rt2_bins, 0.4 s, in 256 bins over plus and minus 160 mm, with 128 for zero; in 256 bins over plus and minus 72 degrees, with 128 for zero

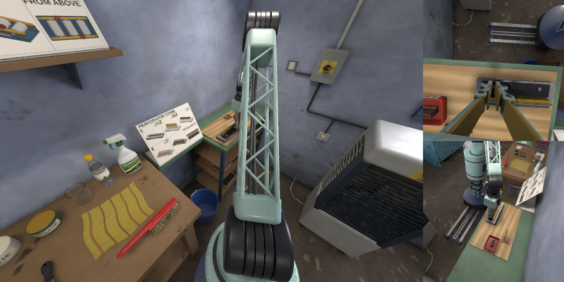R 531 -739 916, 0 0 -100, 7 100 0, 8. Base. Camera 36 147 1600, 50 -57 -65, -75 -66 0

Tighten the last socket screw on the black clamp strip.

0 128 128 128 128 128 66 255 128 128 128
